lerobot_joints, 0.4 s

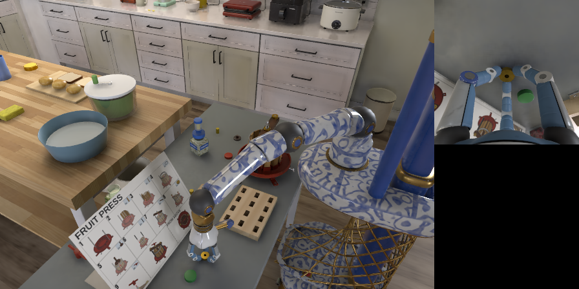R joints -56 75 10 39 -10 66 -48, 389 557 797, 0 1 -100, -35 94 1, 24, tips 0 -19 147, 17 11 147, -17 10 147. Torso joints 534. Base. Camera 73 1051 1703, 38 -70 -61, -88 -47 -1
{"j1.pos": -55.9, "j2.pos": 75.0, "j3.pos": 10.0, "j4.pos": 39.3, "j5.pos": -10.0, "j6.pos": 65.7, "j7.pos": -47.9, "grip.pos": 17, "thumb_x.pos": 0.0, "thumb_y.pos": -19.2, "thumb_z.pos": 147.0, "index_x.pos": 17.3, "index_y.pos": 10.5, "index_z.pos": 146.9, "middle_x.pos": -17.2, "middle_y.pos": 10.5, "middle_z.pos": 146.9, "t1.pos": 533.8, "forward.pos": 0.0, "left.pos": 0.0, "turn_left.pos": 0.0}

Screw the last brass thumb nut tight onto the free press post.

{"j1.pos": -55.9, "j2.pos": 75.0, "j3.pos": 10.0, "j4.pos": 39.3, "j5.pos": -10.0, "j6.pos": 65.7, "j7.pos": -47.9, "grip.pos": 5, "thumb_x.pos": 0.0, "thumb_y.pos": -7.1, "thumb_z.pos": 140.0, "index_x.pos": -2.3, "index_y.pos": -0.8, "index_z.pos": 137.5, "middle_x.pos": 1.7, "middle_y.pos": -0.5, "middle_z.pos": 136.6, "t1.pos": 533.8, "forward.pos": 0.0, "left.pos": 0.1, "turn_left.pos": 0.0}
